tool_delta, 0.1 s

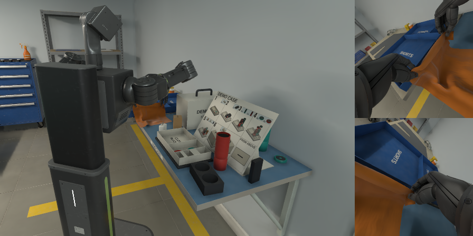R -97 454 1457, 0 100 7, -15 -7 99, 0, tips 14 37 104, 17 50 104, 4 44 106, -11 42 103, -23 43 92. L -268 454 1384, 24 97 4, -10 6 -99, 0, tips 14 -46 102, 19 -57 105, 3 -48 105, -11 -48 102, -23 -49 92. Base. Camera 1357, 1 36 93, 100 -3 0

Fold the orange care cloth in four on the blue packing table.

R493461471496501500500t501518491i500492497m500493496r500500500l500500500 L523536477505500500500t500486493i499511497m500505498r500499500l500500500 B500500500
